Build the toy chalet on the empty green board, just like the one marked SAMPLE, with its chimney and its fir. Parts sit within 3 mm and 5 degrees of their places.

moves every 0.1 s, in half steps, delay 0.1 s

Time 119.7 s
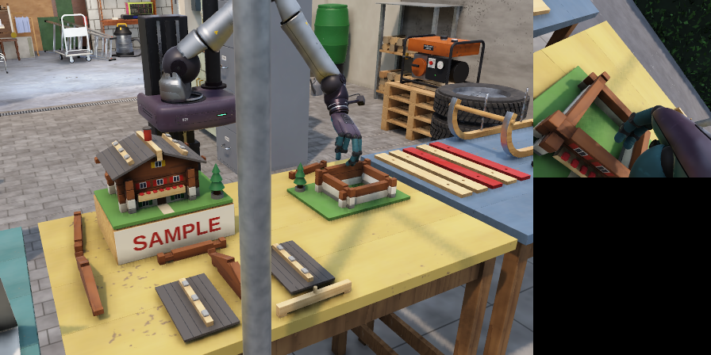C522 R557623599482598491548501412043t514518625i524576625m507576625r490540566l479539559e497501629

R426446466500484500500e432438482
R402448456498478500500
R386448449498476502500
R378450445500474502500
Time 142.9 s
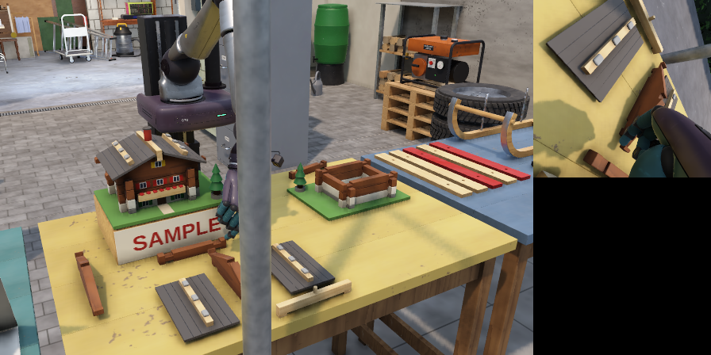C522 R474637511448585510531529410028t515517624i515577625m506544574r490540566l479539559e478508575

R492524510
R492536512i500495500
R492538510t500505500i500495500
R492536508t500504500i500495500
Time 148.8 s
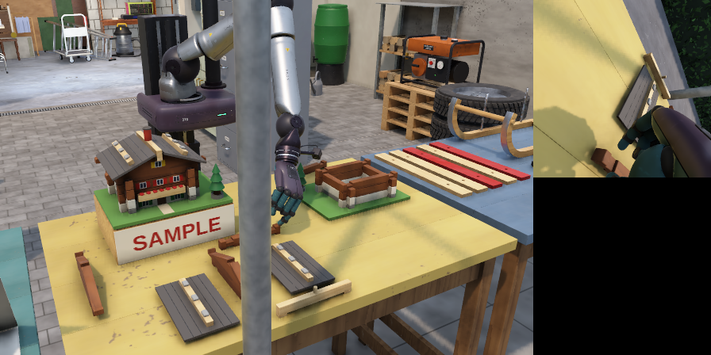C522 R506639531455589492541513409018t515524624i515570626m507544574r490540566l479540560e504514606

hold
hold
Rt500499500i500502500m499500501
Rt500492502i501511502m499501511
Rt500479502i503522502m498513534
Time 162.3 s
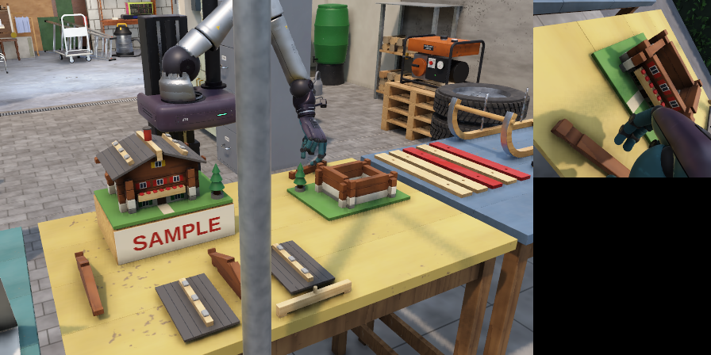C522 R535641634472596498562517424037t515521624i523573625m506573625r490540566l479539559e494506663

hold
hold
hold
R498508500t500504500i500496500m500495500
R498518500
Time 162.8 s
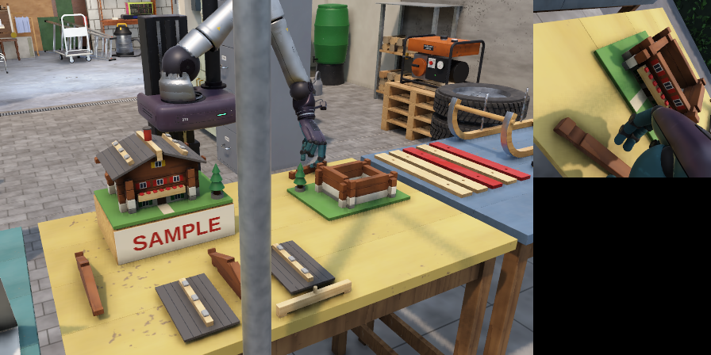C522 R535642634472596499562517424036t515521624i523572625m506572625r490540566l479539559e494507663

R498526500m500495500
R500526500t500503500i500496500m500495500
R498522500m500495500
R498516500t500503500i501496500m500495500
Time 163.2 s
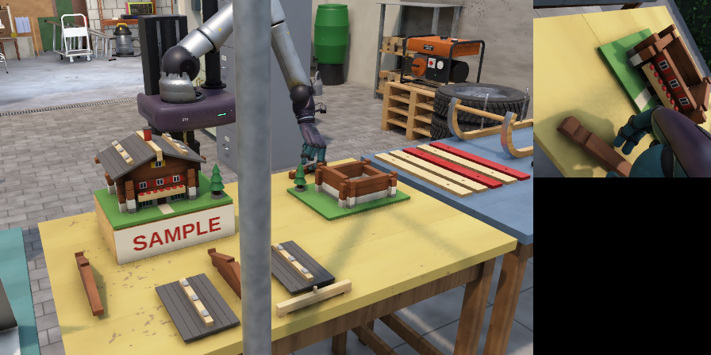C522 R535646635472596498563517424025t515526624i523567625m506565625r490540566l479539559e496510665

Ri500496500m500495500
R498504498t500503500i500496500m500495500
Rt500503500i500496500m500495500
Rt500503500i500496500m500495500
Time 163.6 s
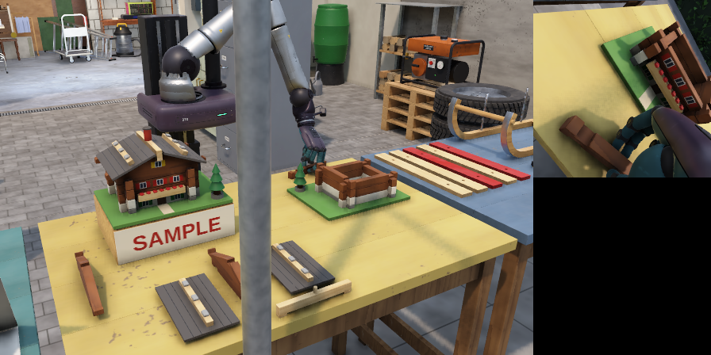C522 R535648635472596498563517424018t515528624i523563625m506560626r490540566l479539559e497512666

Rt500499500i500496500m500500499
Ri500496500m500501499
Rt500499500i500496500
Rt500502500i500501500m500499500
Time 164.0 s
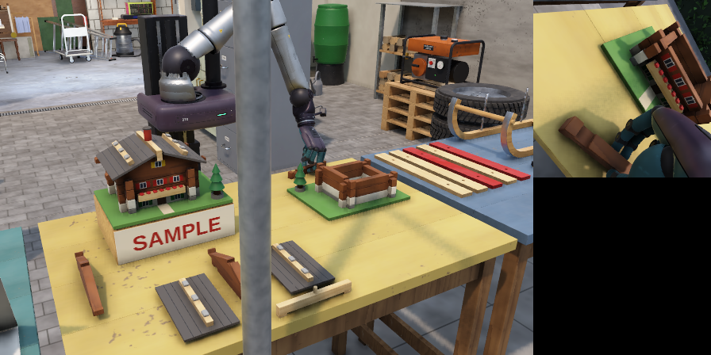C522 R535648634472596498563517424018t515527624i524559625m506560625r490540566l479539559e497512666

Rt501511498i499497499m500495499r500500499l500500499
Rt502520495i499494498m499492497r500500497l500500497
Rt502523492i498490496m499490495
Rt502521493i498490496m499490495r500500497
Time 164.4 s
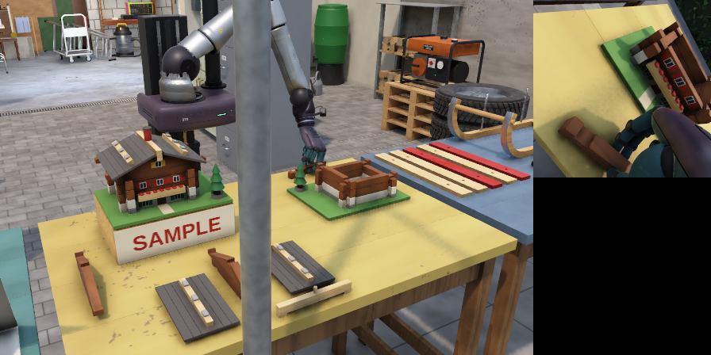C522 R535648635472596498563517424014t515530624i524559625m506559625r490540564l479539558e497512666

Rt502521493i498488496m500488495r500500497l501501498
Rl501501498
Rr500500497l501501498
Rr500500497l500500498
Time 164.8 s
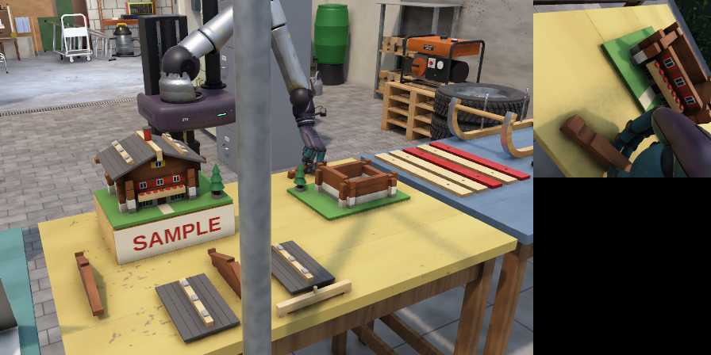C522 R535648634472596498562517424013t515530624i524558625m507558625r490540561l479540555e497512666

R498498500
R498490500r500501497l500500498
R498478500
R502454496500498500500
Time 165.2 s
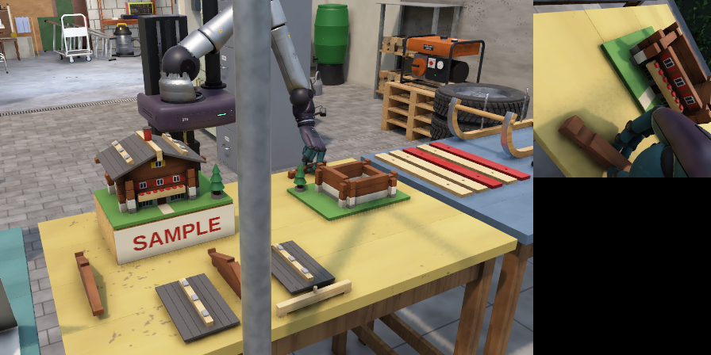C522 R535647635472596498563517424013t515530624i524558625m507558625r490540558l479540553e496510665

R506432492500494500500r499501499l500501499
R520414482500482500500
R536408472498470500500
R554414456498454498500r500502499l500501499
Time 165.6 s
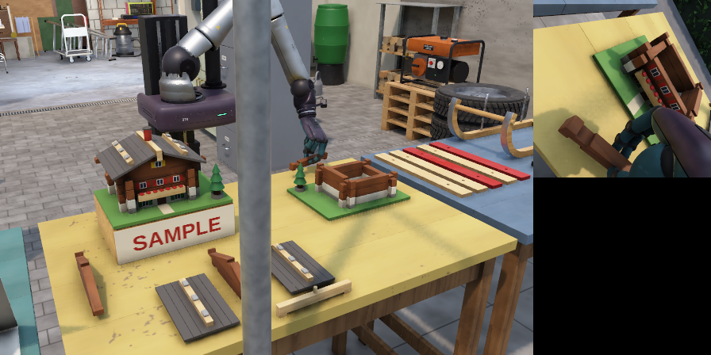C522 R537636633472596497567517427013t515530624i524558625m507558625r490541557l478541552e491501659

R568424446498442498500
R578436436498434496500
R582446434498430496500
R584460432500428496500
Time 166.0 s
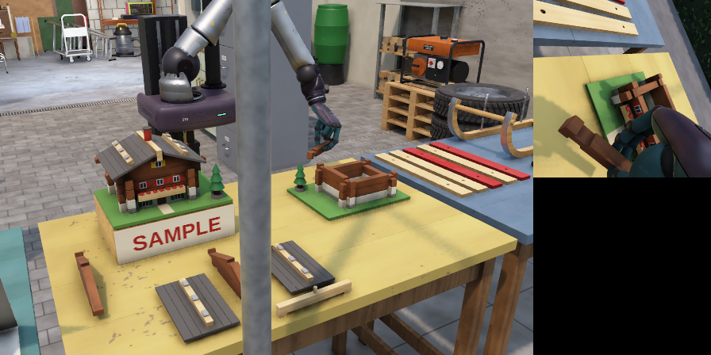C522 R550623622477596486589515457013t515530624i524558625m507558625r490543556l478542551e488494646

R584472432500428496500
R582484430500428494500
R582494430500428494500
R582500430502428494500e511546298
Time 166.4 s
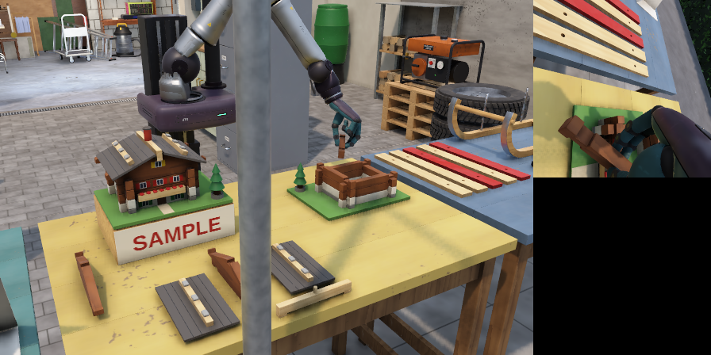C522 R563620612484596478599514492013t515530624i524558625m507558625r490543556l478542551e491495624

R582504430502430494500e501570278
R574504436504436494500e489590284
R564504444504444494500
R546508460504460496500
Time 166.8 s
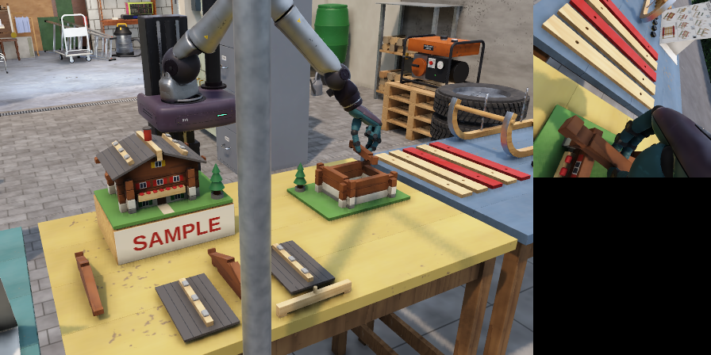C522 R578621599497597475593512534013t515530624i524558625m507558625r490543556l478542551e490507589

R530512474502474496500
R514516488
R504518496
hold
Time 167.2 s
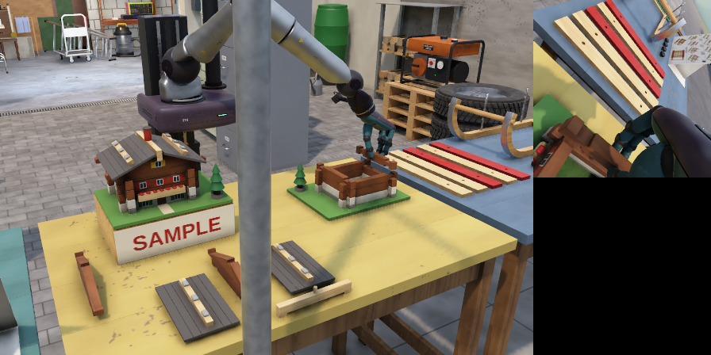C522 R582623596501597475589511545013t515530624i524558625m507558625r490543556l478542551e490516579

hold
hold
hold
R498512502502498496500
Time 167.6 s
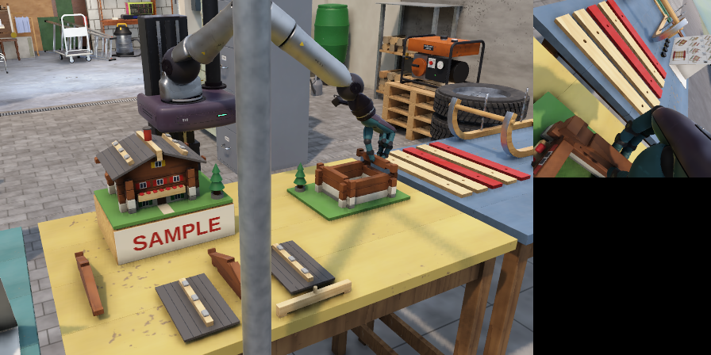C522 R582625595501597475589510545013t515530624i524558625m507558625r490543556l478542551e490516579

R500522502502498494500
R498526502t502521493m498488494
R498520502502500496500
R498514502
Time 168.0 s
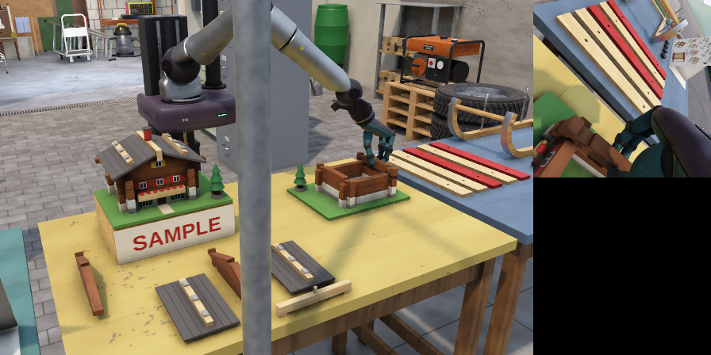C522 R583628596504597477589508546013t515530624i524558625m506558625r490543556l478542551e491518578

R498508500
R498504500
R496504500
hold
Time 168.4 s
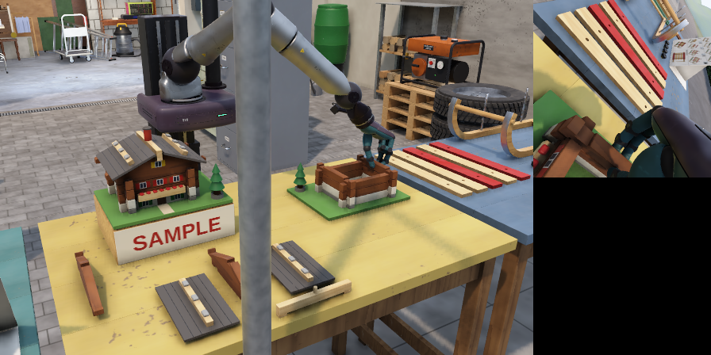C522 R583630596504597477589507546013t515530624i524558625m506558625r490543556l478542551e491519578

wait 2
Rt501511497i499494498m500494497
R498502500t501500500i500499500m500499500
Rt500498500i500502500m500502500
Rt500496500i500504500m500504500
Rt500494500i500510500m500510500r500499502l500499501
Ri500510500m500509500r500497503l501497503
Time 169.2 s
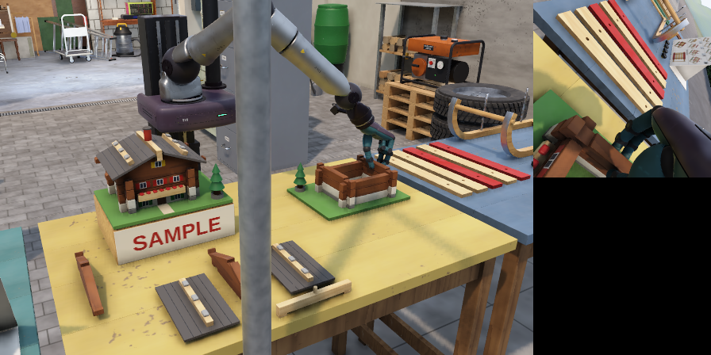C522 R583630596504597477589507545019t515527624i524561626m506561625r490543556l478542551e492520578

Rt500499500i500506500m500506500r500498506l500499504
Rt500502500i500501500r500499504l500499503
Rr500500503l501500506
R496496502t500497500i500504500m501504500r500500502
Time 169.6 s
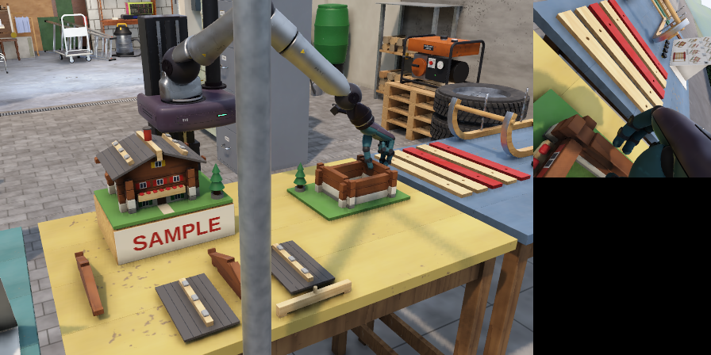C522 R583630596504597477589507545028t515525624i524568626m506568625r490541561l478540555e492520578

R496488502r500500502
R496478502r500500502
R498462500r500500502
R496452496500502500500r500500502
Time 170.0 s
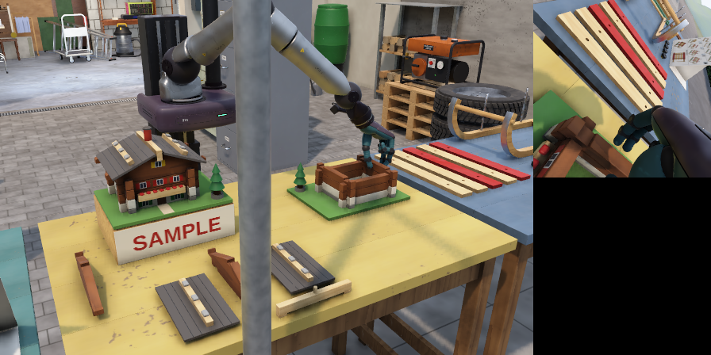C522 R582628596504597477589507545036t515521624i524572626m507572625r490541564l479539559e490518578

R488452486500510500500r500500502
R476460474502520500500
R458472452502536500500
R444482434504548502500
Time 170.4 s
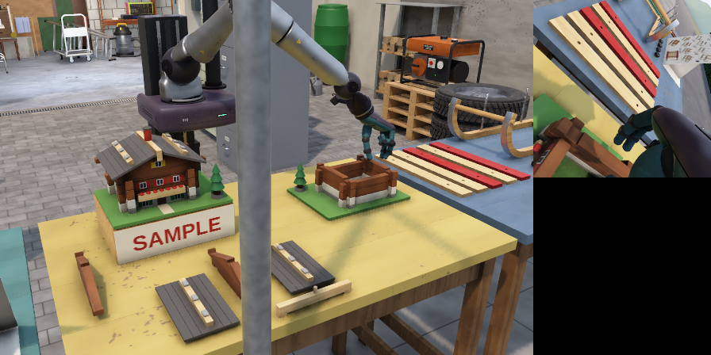C522 R580621593503597477592507539036t515521624i524573626m507572625r490540566l479540559e487511581

R432488416504560500500
R426490408506566500500
R422492402506570498500
R420492400504572498500
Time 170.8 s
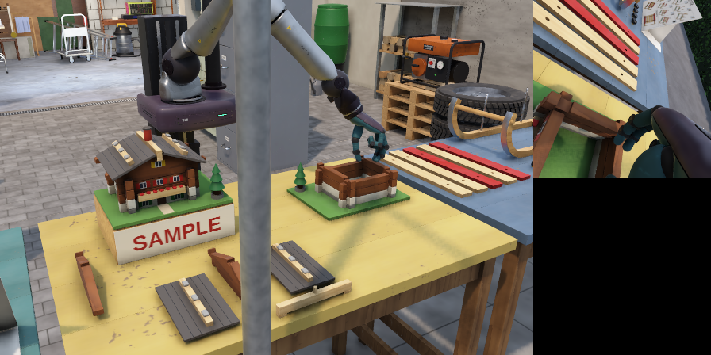C522 R569620580495598481600506507036t515521624i524573626m507572625r490540566l479540559e485500592

R420494398504572498500
R420494400504572498500
R420498398504572498500
R420502400502572498500
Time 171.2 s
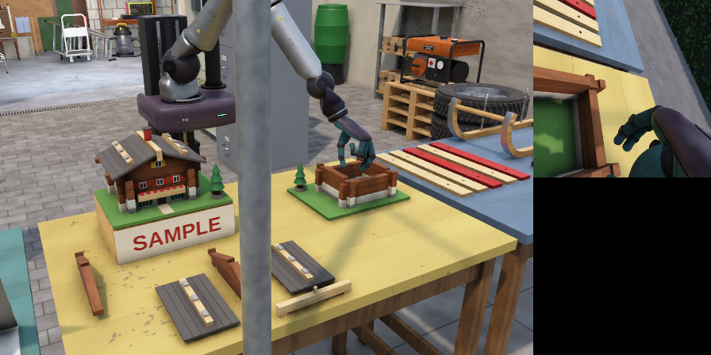C522 R556619563490599487594506466036t515521624i524573626m507572625r490540566l479540559e487496603

R420506400502570496500
R418508402502570496500
R418510400502570496500
R418510400500572496500
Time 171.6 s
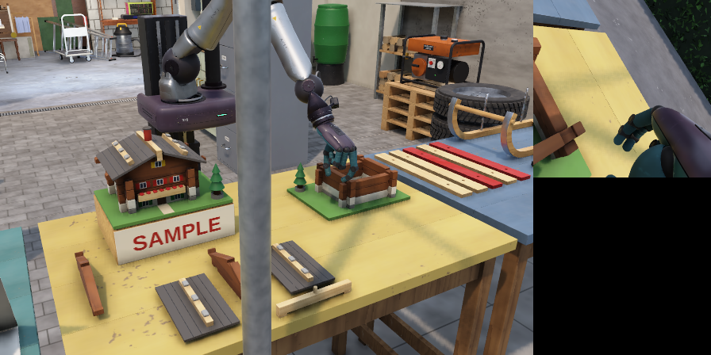C522 R540621545488599495569505428036t515521624i524573626m507572625r490540566l479540559e491498607

R418510400500572496500
R418510400500572496500
R418510402500570496500e526536478
R416510400498570496500e524538470
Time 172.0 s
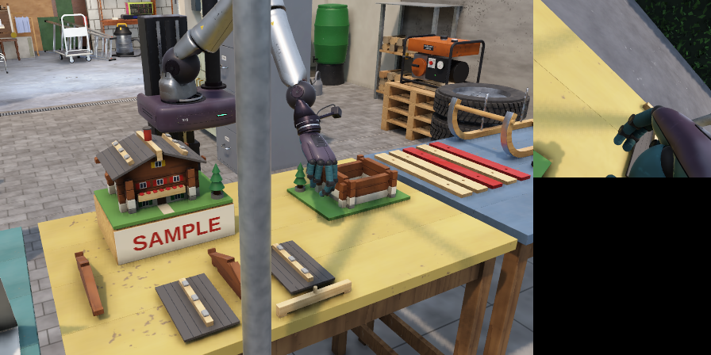C522 R527623529490599501534504406036t515521624i524573626m507572625r490540566l479540559e495503606

R416512402498572496500e524542464
R416512402498572496500e524546460
R418512402498572496500
R416510402496570496500
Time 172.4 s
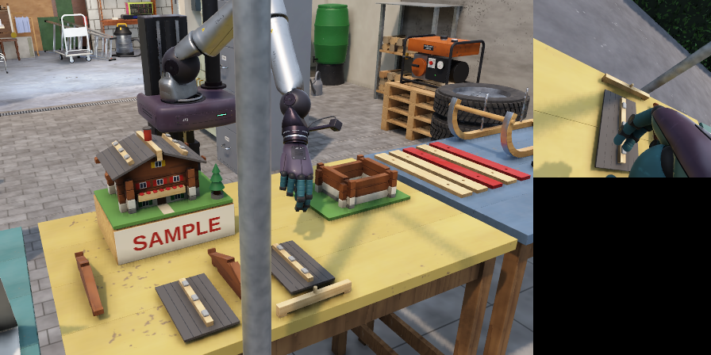C522 R513625512493600504493503400036t515521624i524573626m507572625r490540566l479540559e499510599

R416510402496570496500
R418510402496570496500
R418512402496572496500
R418512404496572496500
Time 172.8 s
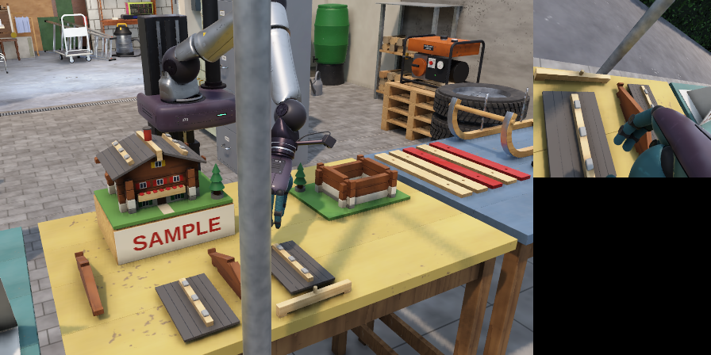C522 R502627498496600504459502409036t515521624i524573626m507572625r490540566l479540559e500520589

R418512404494570496500
R418512406494568498500
R426512416496562498500
R436514428496554498500
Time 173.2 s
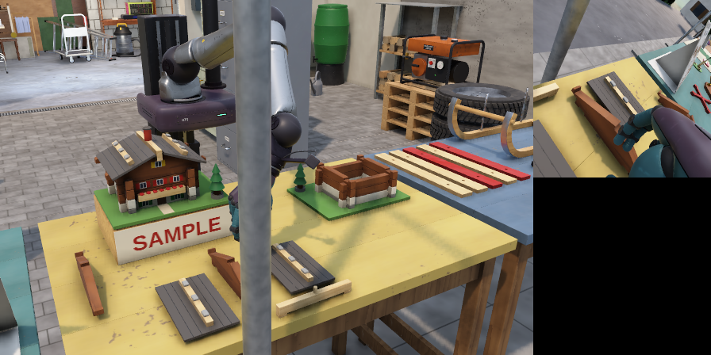C522 R488629482499600502426501433036t515521624i524573626m507572625r490540566l479540559e497533576

R454516448498540498500
R468518468498526500500
R482518484
R490516494
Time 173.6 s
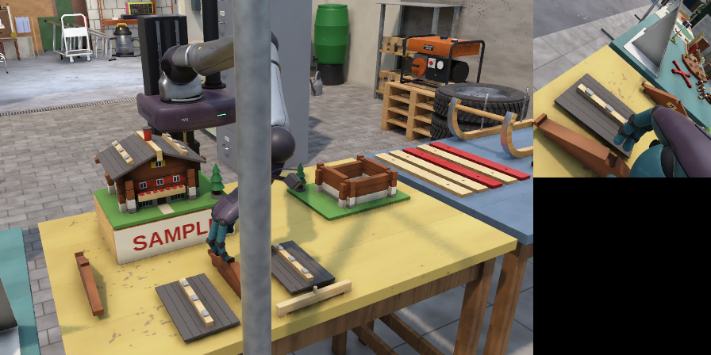C522 R481632474500600501413501451036t515521624i524573626m507572625r490540566l479540559e493541568

R496512498
hold
hold
hold
